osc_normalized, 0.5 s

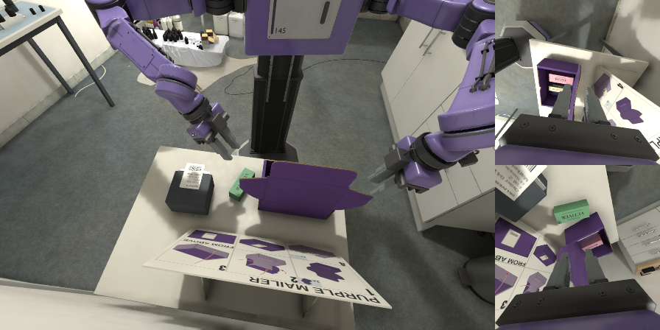R 475 -219 202, 24 51 -82, -86 51 7, 30. L 614 116 240, -4 -20 -98, 98 -19 0, 28. Base. Camera 840 -196 693, -54 4 -84, 4 100 2

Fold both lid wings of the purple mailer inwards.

[0.369, 0.005, -0.033, 0.076, -0.119, 0.406, 0.42, 0.000, 0.000, 0.000, 0.000, 0.000, 0.000, 0.41, 0.000, 0.000, 0.000]
